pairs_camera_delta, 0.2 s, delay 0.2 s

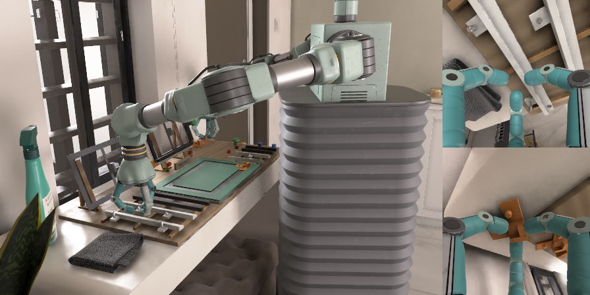R -71 -41 1882, -7 100 -1, -11 -2 -99, 22, tips 0 -20 132, 16 9 132, -16 9 132. L -208 166 1062, 3 96 28, 43 -27 86, 23, tips 0 20 133, 17 -10 132, -17 -10 132. Base. Camera 504, -3 -96 -28

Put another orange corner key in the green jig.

R: position x=+14 y=-16 z=-17 grip=-16 thumb thumb_x=+0 thumb_y=+7 thumb_z=-4 index index_x=-9 index_y=-6 index_z=-6 middle middle_x=+10 middle_y=-6 middle_z=-6 | L: position x=+0 y=+0 z=+0 grip=+1 index index_x=+0 index_y=+0 index_z=+0 middle middle_x=+0 middle_y=+0 middle_z=+0 | base forward=+0 left=+0 turn_left=+0.0
